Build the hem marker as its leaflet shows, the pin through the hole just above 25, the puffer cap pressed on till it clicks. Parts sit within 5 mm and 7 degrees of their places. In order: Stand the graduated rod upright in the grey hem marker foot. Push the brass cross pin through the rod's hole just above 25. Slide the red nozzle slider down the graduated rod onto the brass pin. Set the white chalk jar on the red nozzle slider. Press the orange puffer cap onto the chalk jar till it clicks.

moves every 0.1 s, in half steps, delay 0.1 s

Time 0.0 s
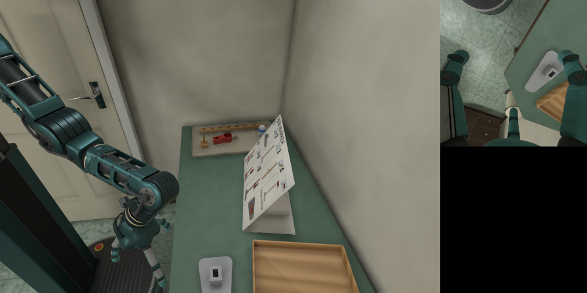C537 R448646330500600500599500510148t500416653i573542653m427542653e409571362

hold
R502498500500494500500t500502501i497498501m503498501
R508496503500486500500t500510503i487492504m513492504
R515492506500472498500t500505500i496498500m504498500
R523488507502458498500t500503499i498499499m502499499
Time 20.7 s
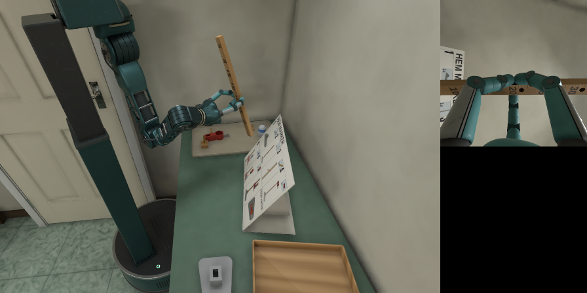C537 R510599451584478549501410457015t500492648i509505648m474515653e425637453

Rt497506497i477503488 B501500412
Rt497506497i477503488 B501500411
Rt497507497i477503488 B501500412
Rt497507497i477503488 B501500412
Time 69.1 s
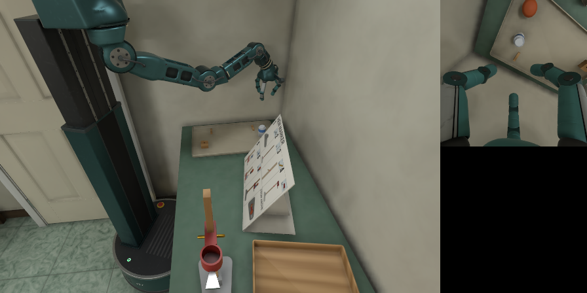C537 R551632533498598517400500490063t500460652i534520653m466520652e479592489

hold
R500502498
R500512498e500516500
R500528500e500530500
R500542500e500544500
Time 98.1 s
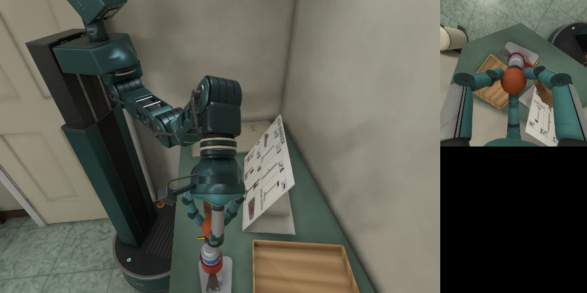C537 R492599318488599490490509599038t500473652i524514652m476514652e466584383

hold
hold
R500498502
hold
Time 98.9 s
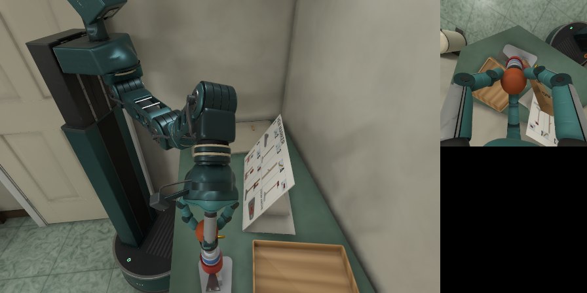C537 R490601317487599491492508599038t500473652i524514652m476514652e464585382

R502518500i481490491
R500510500498500502500i480490491
Ri480490491
Ri480490491
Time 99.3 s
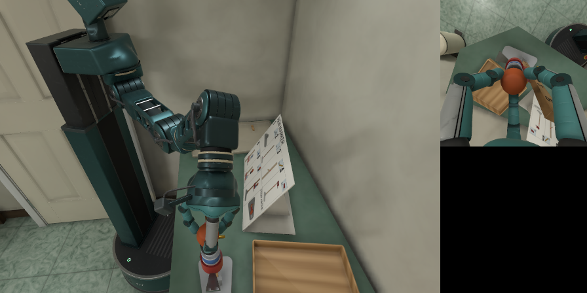C537 R490604317485598490492509599038t500473652i524514652m476514652e465588383

Ri480490491
Ri481490491
R502504500i481490491m518490492
R502508502498500500500i481491491
R500510502i481491491
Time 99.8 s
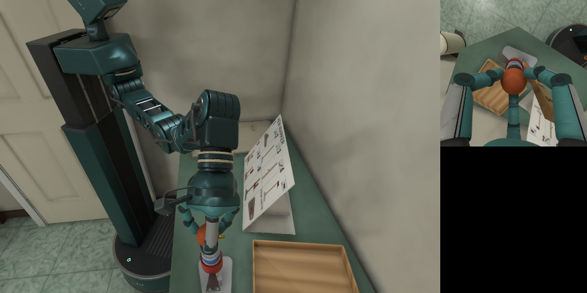C537 R490604317485598490492509599038t500473652i524514652m476514652e465588383

R500510502i481491491
R500510500i480491491
R500510500i480491491
R500508500i480491491
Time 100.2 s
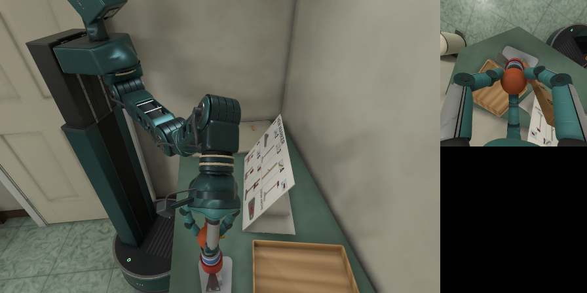C537 R490607317485598489492510599038t500473652i524514652m476514652e465591383

Ri480491491
Ri480491491
Ri481491491
Ri481491491
R498506500i480491491
R498514500i480491491
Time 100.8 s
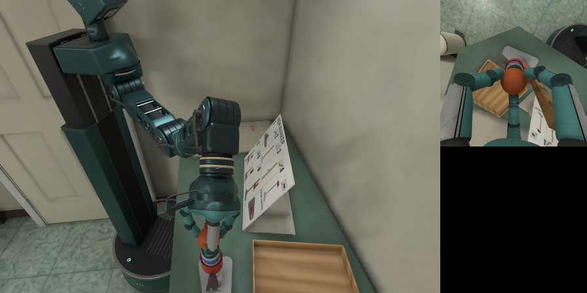C537 R490607317485598489492510599038t500473652i524514652m476514652e465592383

R500518502i480491491
R500524502i480491491m518490492
R502530502t500516493i480490491m519490492
R502534502t500517493i479490491
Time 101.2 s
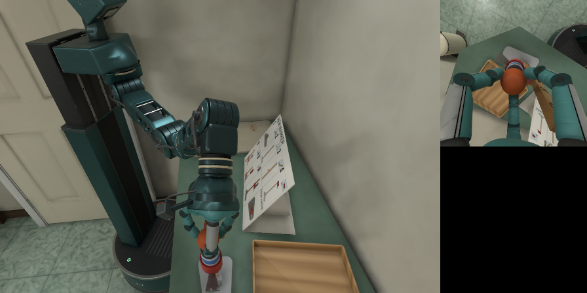C537 R490608317485598488492511599038t500473652i524514652m477513651e465594383

R502534502i479488489m521488490
R502530502t500519492i476486487m523487488
R504518501t500520491m524486487
R504506501t500521491i474485486m525486487
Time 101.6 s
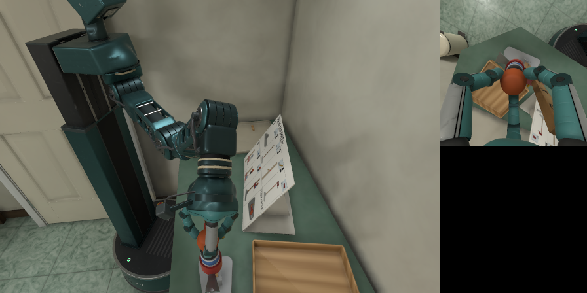C537 R490609317486598487492512599037t500473652i523513651m477513651e465595383

R502498502t500522490i473485485m526485486
R500492500
R500486500
R500482500
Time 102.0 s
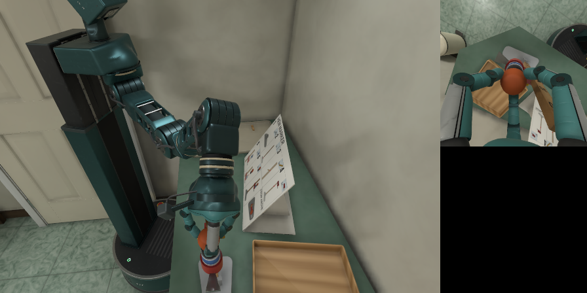C537 R490608317485598489492510599037t500473651i523513651m477513651e465592383

R500486500t500521491i474485486m526485486
hold
hold
R500500500t500520491i475486486m525486486
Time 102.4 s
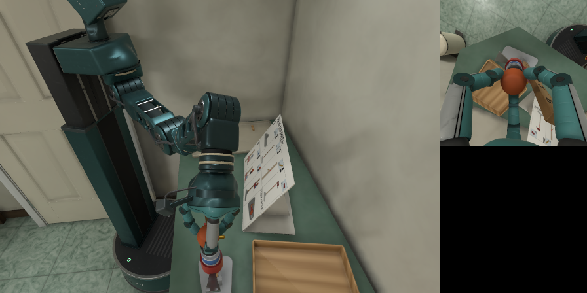C537 R490605317485598489492509599037t500473651i523513652m477513651e465590383

hold
R500496500
R500492500
R500490498
R500492498
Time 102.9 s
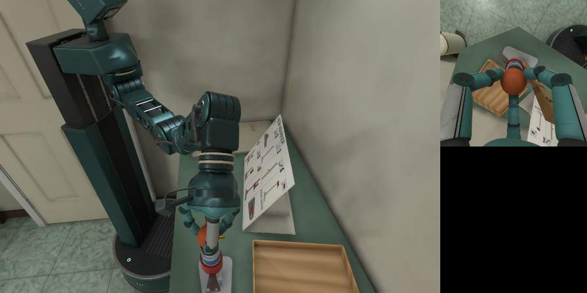C537 R490605317485598489492510599037t500473651i523513652m477513651e465589383

hold
R500498500
hold
hold
R498502500500500498500
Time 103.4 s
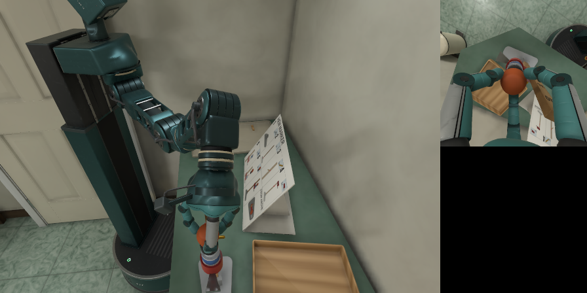C537 R490604317485598489492510599037t500473651i523513652m477513651e465588383

R498504500497500497500
R498506500
R500502502500500498500
R500500502
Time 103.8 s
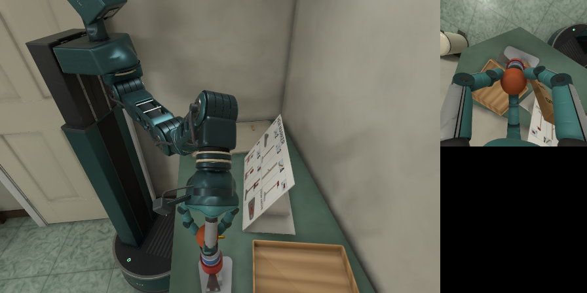C537 R490604317486598488492511599037t500473651i523513652m477513651e465590383

hold
hold
R500502500
R502504500
R502508502
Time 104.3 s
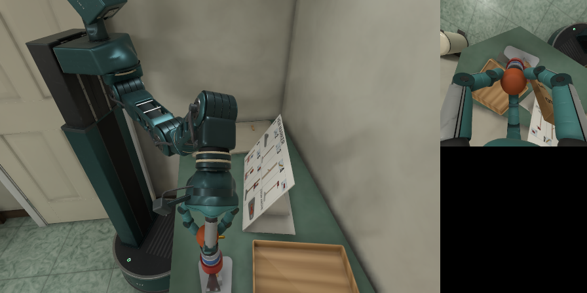C537 R490605317487598488492511599037t500473651i523513652m477513651e465590383

R500510502t500519492i475487486
R500512502i475487486
R500512500i475487486
Ri475487486m525486486
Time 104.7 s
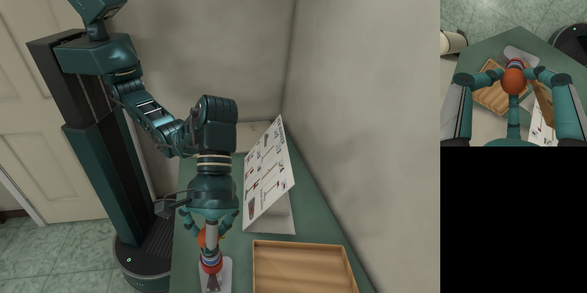C537 R490607317487598488492511599037t500473651i523513652m477513651e465592383

Ri475487486m525486486
Ri475487486m525486486
Ri475487486m525486486
R500500500i475487486m525486486
R500508500i475487486m525486486
R498514502i475487486m525486486
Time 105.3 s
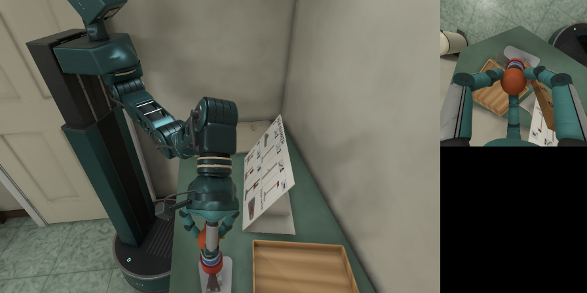C537 R490607317487598488492511599037t500473651i523513652m477513651e465593383

R498518502i475487486m525486486
R500522502i474487487m526486486
R502532502502500502500t500520492i474487487m526486486
R502540502t500520491i473487486m526486485
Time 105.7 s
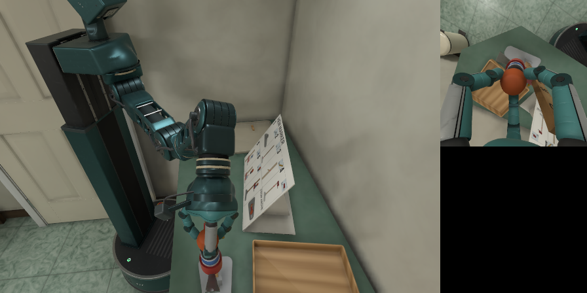C537 R490609317487598487492512599037t500473652i523513651m477513651e464595383

hold
Rt500522490i473485485m526485486
R502520502t500524489i471484483m527484485
R502504502t500526488i469482481m530483483
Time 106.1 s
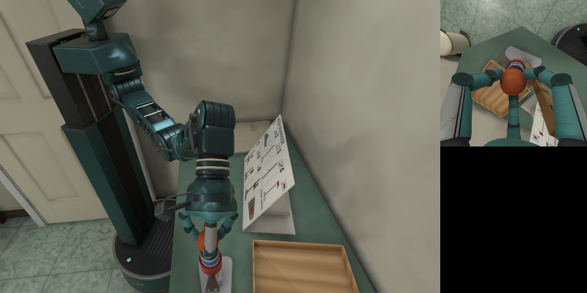C537 R490609317488598486492513599037t500473651i523513651m478513650e464596383

R502496500t500527487i468482480m531482481
R502488500
R500482500t500526488m531482481
R498480502t500525488i469482481
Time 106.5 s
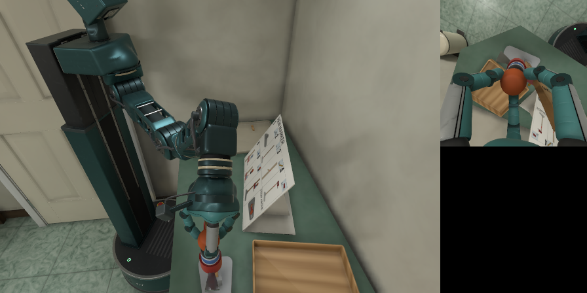C537 R490608317487598488492511599037t500473651i523513651m477513651e465594383

Rm530483482
R500496500t500524489i470483482
hold
hold
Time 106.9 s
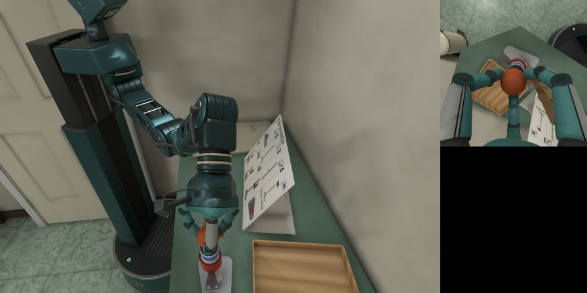C537 R490606317487598488492510599037t500473651i523513651m477513651e465591383

hold
R496502511499500478500
R492508520499500459500
R491510524499500466500
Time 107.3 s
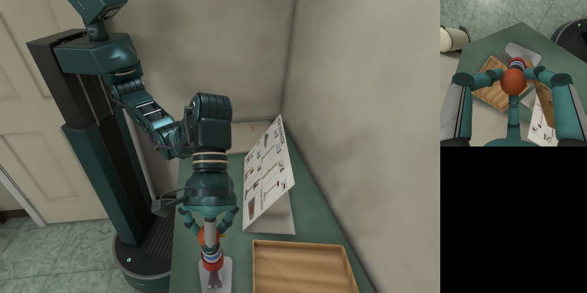C537 R490606318496599488493512599037t500473651i523513651m477513651e464593382

R495508522499500486500
R503510512i471484483
R506512501504500501500t500518493i478488489m524487488
R505512497506500501500t500506498i492495497m508495497
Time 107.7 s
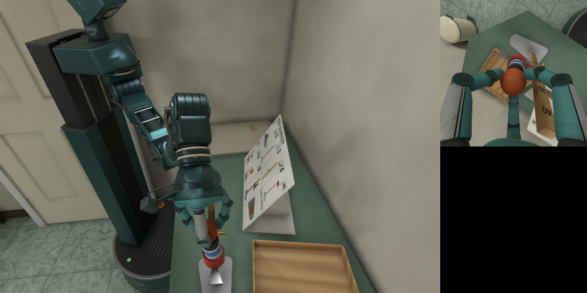C537 R489606321506599485494515599037t500473651i523513651m477513652e461603381

Rt500499500i500500501m499500500
Rt500499500i501500500
Rt500498500i501501500m499501499
Rt500498500i502501499m499501499
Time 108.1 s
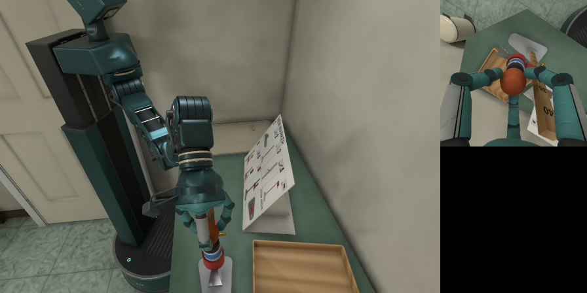C537 R490608320506599488494513599041t500471651i524514652m475515652e460602381

Rt500494500i505503500m495503499
Rt500492500i507504500m493504500
Rt500492501i506503501m494503501
Rt500496501
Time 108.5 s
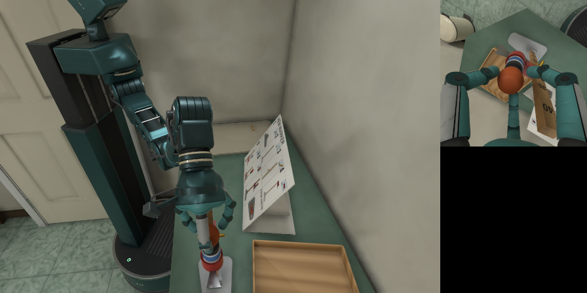C537 R490608321506599488494512599054t500464652i530517651m470518652e460602381

R500498500i503502501m498501501
R500496498
R499492496t500498500i503502500m497502500
R499484494
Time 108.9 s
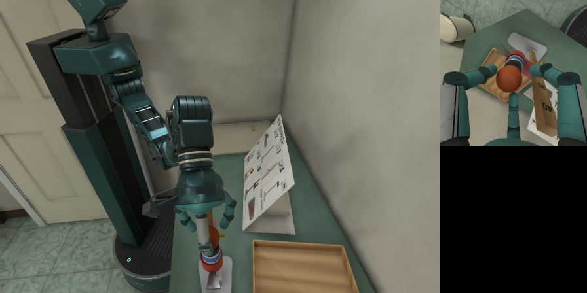C537 R490607320506599488494512599060t500461653i533519652m467519653e460602381

R501476494i502501500
R499464494t500499500i502501500
R497456495t500498500i503502500m498501500
R485456489t500498500m498501500
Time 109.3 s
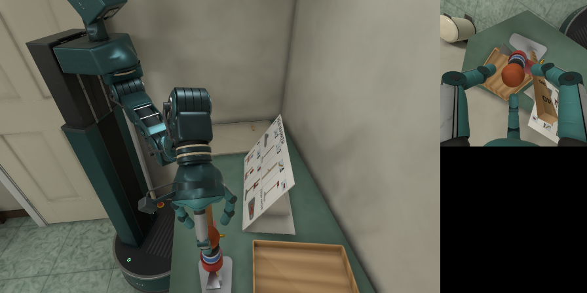C537 R489602319506599488494512599065t500459653i535520652m465520653e460597380

R473464481t500498500m498501500
R457476473t500496500i504502500m496502500
R447482464t500497500i502501500m498501500
R442486461t500494500i505503500m495503500
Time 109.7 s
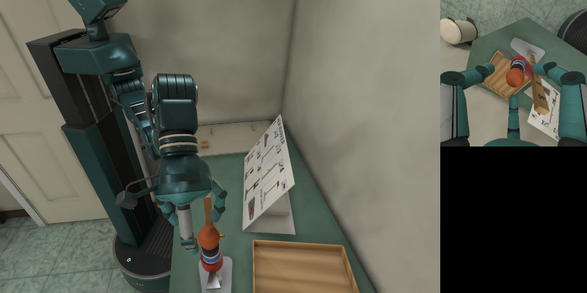C537 R483595315506599488494512599072t500456652i538522652m462522653e457590377

R443486463t500498500i502501500m498501500
R443488465t500494500i506503500m494504500
R448488466t500498500i502501500m498501500
R460492474t500495500i505503500m495503500
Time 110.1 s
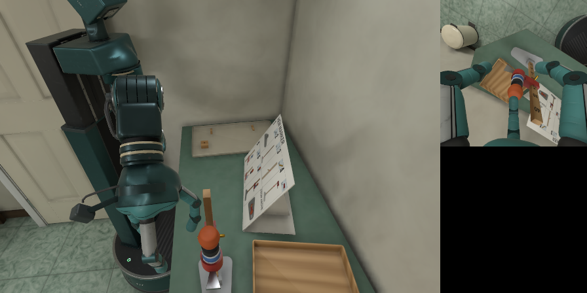C537 R471592307506599488494512599082t500451652i542524652m458524653e449586373

R474496483
R490496492
R498498498
hold
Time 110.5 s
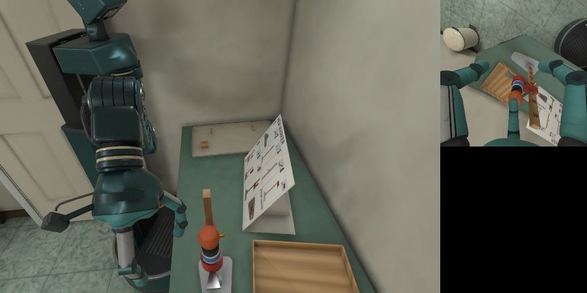C537 R467591304506599488494512599089t500447652i546526652m454526653e445583371

hold
hold
hold
hold
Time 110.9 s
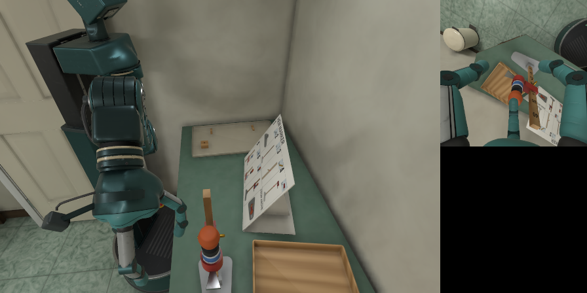C537 R467592304506599488494512599090t500447652i546527652m454526653e445584371

hold
hold
hold
hold
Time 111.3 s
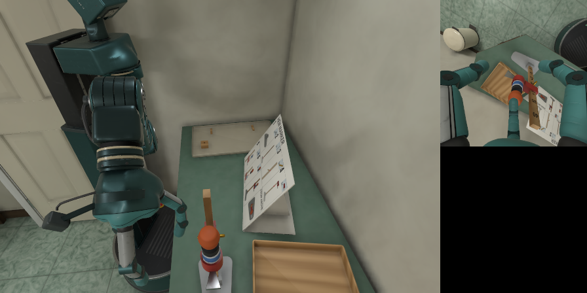C537 R467592304506599488494512599090t500447652i546527652m454526653e445584371

done
